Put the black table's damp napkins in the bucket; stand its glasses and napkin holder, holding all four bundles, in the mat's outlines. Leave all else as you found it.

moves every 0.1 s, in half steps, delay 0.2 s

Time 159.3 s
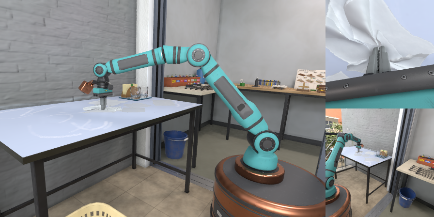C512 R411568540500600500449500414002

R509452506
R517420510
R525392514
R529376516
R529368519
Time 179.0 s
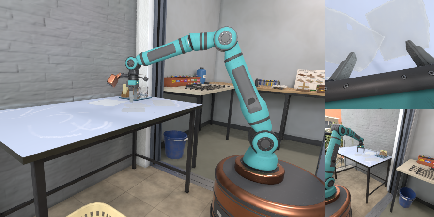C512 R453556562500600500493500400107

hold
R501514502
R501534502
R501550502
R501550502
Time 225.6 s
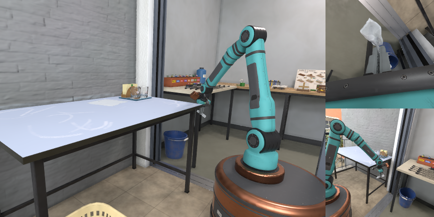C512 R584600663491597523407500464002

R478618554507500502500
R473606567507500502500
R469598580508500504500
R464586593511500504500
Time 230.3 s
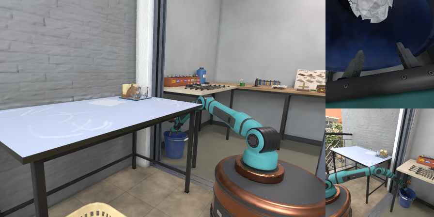C512 R536691787479582553407500464069

R529404424499500498500
R533400413
R535400409496500498503
R536406404496500498500
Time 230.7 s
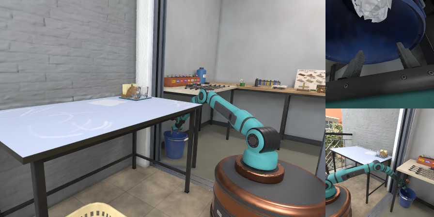C512 R540681779479582554407500464069

R540414399493500498503
R540422393492500496500
R543430386490500497504
R545438382489500496500
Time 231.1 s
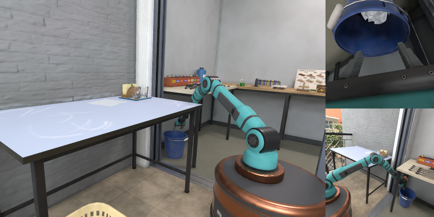C512 R546664762480583552407500464075

R547444378488500497504
R547446378486500495500
R547448378486500495504
R547448378488500494500
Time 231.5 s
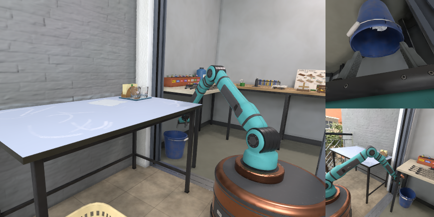C512 R554653742482586548407500464083

R546448377488500494504
R546446377489500496500
R547446378488500497503
R547446378488500497500
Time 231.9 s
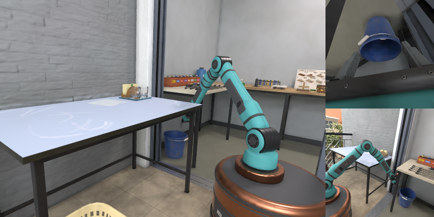C512 R562645721484589542407500464091

R545448380486500495504
R545448380486500495500
R543450384488500494500
R538456400489500496500
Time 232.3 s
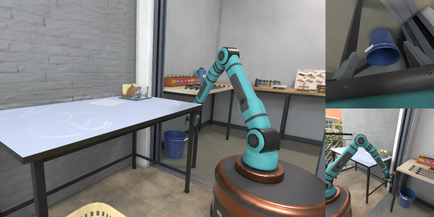C512 R570636699486592536407500464098

R529466421
R518480454494500499500
R509490478497500500503
hold
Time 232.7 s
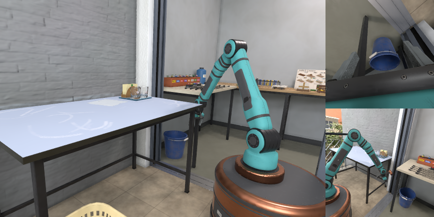C512 R577628681488595530407500464098

hold
hold
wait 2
R507474482499500498500
R514450465496500498500
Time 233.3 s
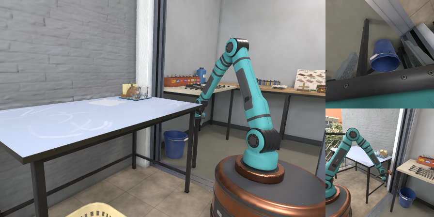C512 R578627679489595529407500464101

R521418445493500498500
R526402434493500498500
R526388434493500498500
R524380438493500498500
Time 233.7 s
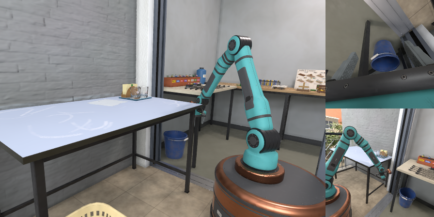C512 R580621674489596527407500464101

R519376449
R516372458496500498500
R513368468
R510366473
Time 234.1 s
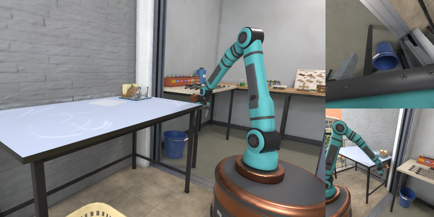C512 R584600663491597524407500464101

R506366478
R503366480499498498500
R493368478
R478370474499496498500
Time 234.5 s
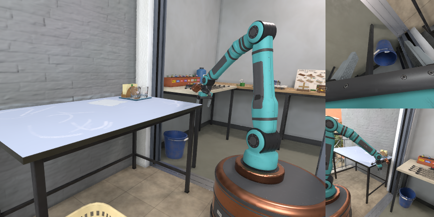C512 R586577658491597523407500464101

R455380469500494500500
R434396464500490500500
R410420462498488501500
R393442460498486501500
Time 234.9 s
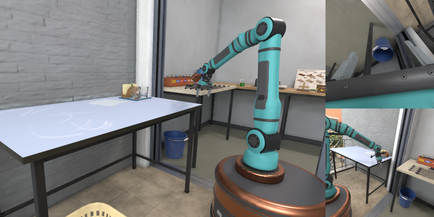C512 R583555654491597522407500462101

R380468459498484501500
R373488459500484500500
R370502462500482500500
R370506462498482501500
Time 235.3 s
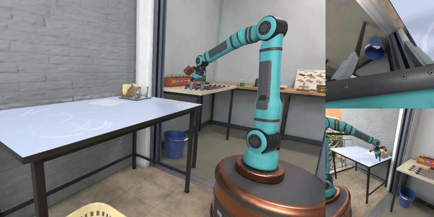C512 R565543647490597521411500455101

R371510463498482501500
R371508463498484501500
R369510465498484501500
R368510463498484501500
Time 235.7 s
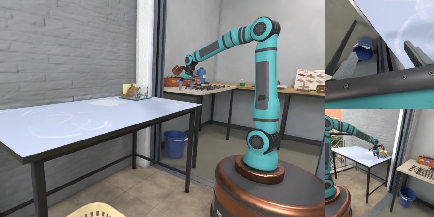C512 R540544640488597519417501444101

R371512463500484503500
R371510463500482503500
R371510463500482503500
R371510463498482501500
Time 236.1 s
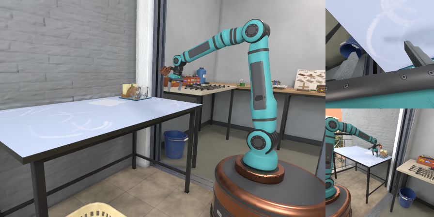C512 R517546634486597517423500436101

R369510465501484502500
R371510463501484502500
R371510463501484502500
R371508463500484503500
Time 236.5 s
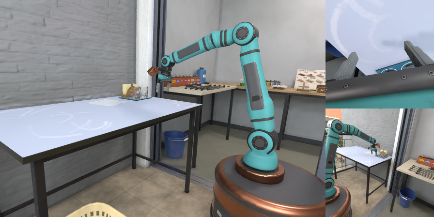C512 R496548628484598516429500429101

R371508463500484503500
R371508463500482503500
R374510464500482503500
R372510465500484503500
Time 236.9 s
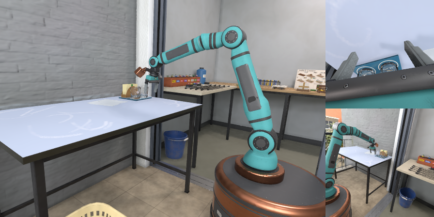C512 R473550622482597515436500423101

R372508465500484503500
R371508463501484502503
R372508465501482502500
R373508462501484502500
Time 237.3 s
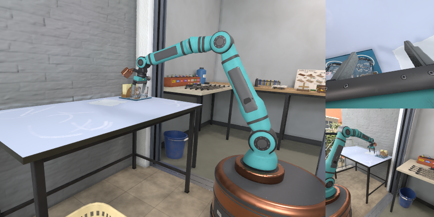C512 R450552615480597513445500417101

R374508464500484503500
R374508464500484503500
R376508467500484503500
R382508468502484503500
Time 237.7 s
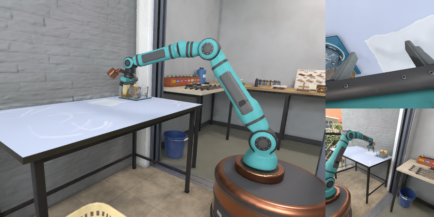C512 R427554609479597511454500411104

R400506472502486503500
R422502478501490502500
R453500487500494503500
hold
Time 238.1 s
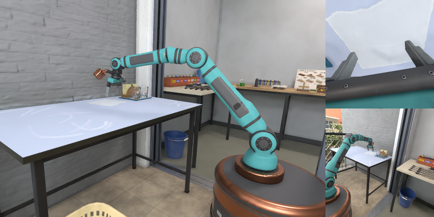C512 R404556602477597510464501407104

hold
hold
R503496500500500500500
hold
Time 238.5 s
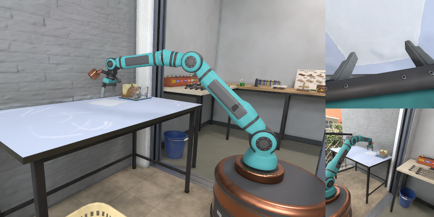C512 R400556601476597509465500406104

hold
hold
hold
R504498502
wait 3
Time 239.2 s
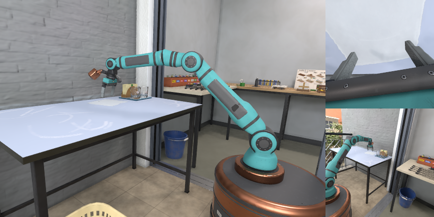C512 R400556601476597509465500406104

R503514500
R504532502
R504548502
R504548502
R503540500
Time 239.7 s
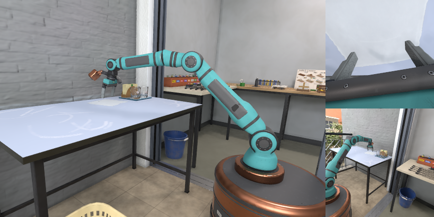C512 R400559602476597509465500406104

R503528500
R503516500
hold
hold
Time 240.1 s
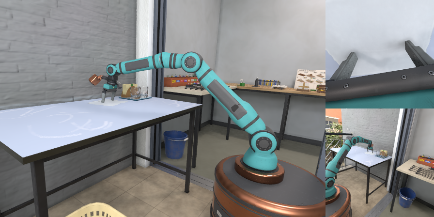C512 R400567602476597509465500406104

R501502502500500500490
R501502502500500500490
R503502500500500500490
R502502499500500500490
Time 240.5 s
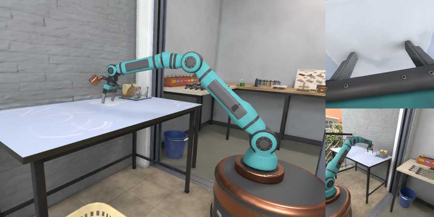C512 R400567602476597509465500406094

R502502499500500500490
R500502500500500500490
R501502502500500500490
R501502502500500500490
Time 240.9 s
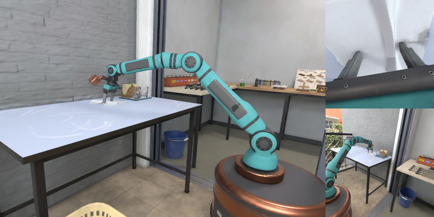C512 R400567602476597509465500406080

R503502500500500500490
R503502500500500500490
R503502500500500500490
R503502500500500500490
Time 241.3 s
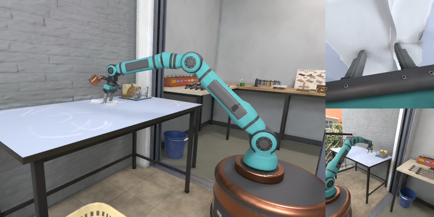C512 R400567602476597509465500406061

R503502500500500500490
R503502500500500500490
R500502500500500500490
R500502500500500500490
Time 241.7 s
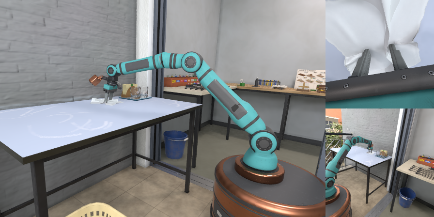C512 R400567602476597509465500406041

R500502500500500500490
R503502500500500500490
R503502500500500500490
R503502500500500500492
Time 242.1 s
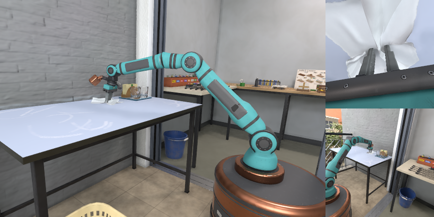C512 R400567602476597509465500406021

R503502500500500500494
hold
R501502502500500500495
hold
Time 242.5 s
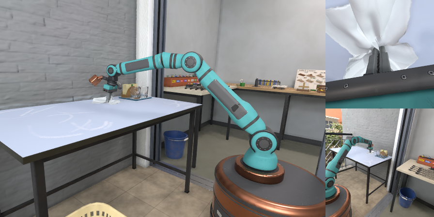C512 R400567602475597509465500406002

hold
R503494500
R503482500
R510456503
R518426504
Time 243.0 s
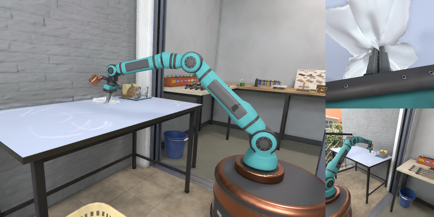C512 R400567602476597509465500406002

R528396507
R532380509
R536372511
R539372513
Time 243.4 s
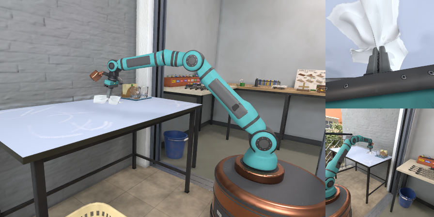C512 R403557602475597509465500406002

R552380516500504500500
R568392522499506498500
R590414528499510498500
R609440534499512498500
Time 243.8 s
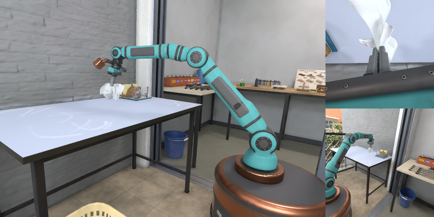C512 R409535605476597509465500406002

R621466540499516498500
R626484539499516498500
R627494541500518497500
R628498539500518497500
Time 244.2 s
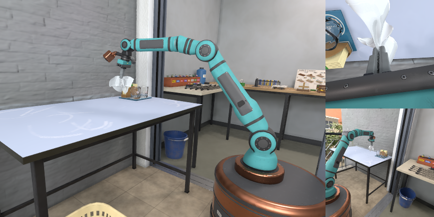C512 R426523610477597510458499409002

R628496539500518497500
R628496539499518498500
R627496541499518498500
R627498541499518498500
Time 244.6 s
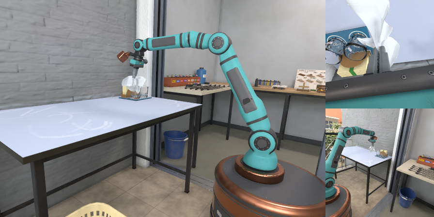C512 R449523617479597512449499414002

R626498539500518497500
R622498537502516499500
R603496531502514499500
R581496525500510500500
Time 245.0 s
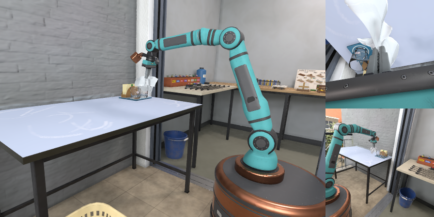C512 R471523625481597513440499420002

R546498516
R521498505
hold
hold
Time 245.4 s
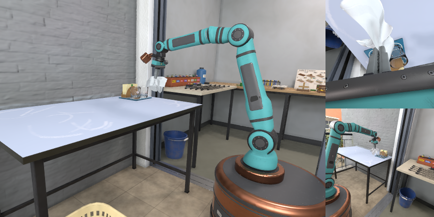C512 R486523630482597514434499425002

hold
R502496499500502500500
hold
R502498499
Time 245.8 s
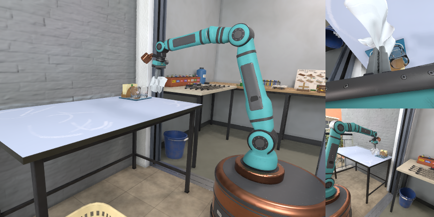C512 R487523630482597515434499425002

hold
hold
hold
hold
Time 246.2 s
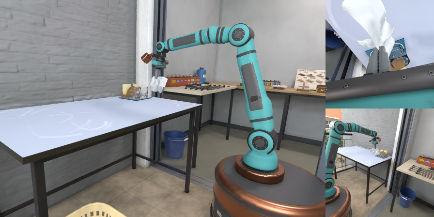C512 R487523630482597515434499425002

hold
hold
hold
R528496507502504499500
